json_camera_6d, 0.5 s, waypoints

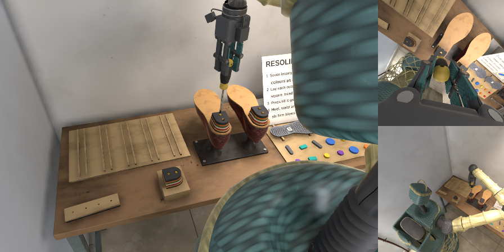R 113 -182 825, -3 74 67, 80 -39 46, 31. Base. Camera 822, 3 -74 -67
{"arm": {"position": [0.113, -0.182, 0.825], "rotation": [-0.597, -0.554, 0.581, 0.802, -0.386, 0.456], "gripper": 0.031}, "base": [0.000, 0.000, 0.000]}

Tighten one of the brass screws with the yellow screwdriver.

{"arm": {"position": [0.117, -0.178, 0.833], "rotation": [-0.602, -0.551, 0.578, 0.798, -0.389, 0.460], "gripper": 0.000}, "base": [0.000, 0.000, 0.000]}
